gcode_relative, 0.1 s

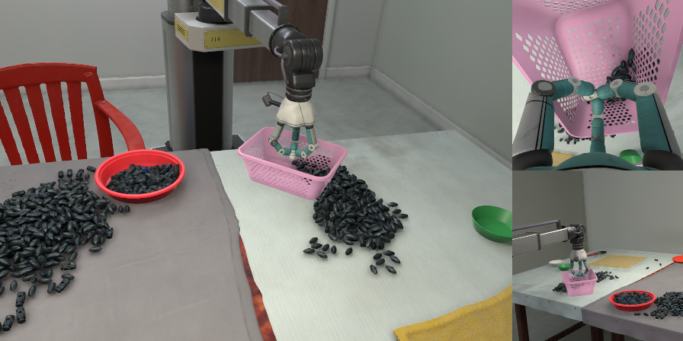R 838 -96 78, 0 1 -100, 8 100 1, 8, tips 0 -14 132, 6 4 131, -13 8 132. Camera 1637 -589 613, -76 38 -53, 42 91 5

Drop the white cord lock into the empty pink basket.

G91 G1 X-0.1 Y0.3 Z-11.1 A0.0 B0.0 C0.0 S0.0
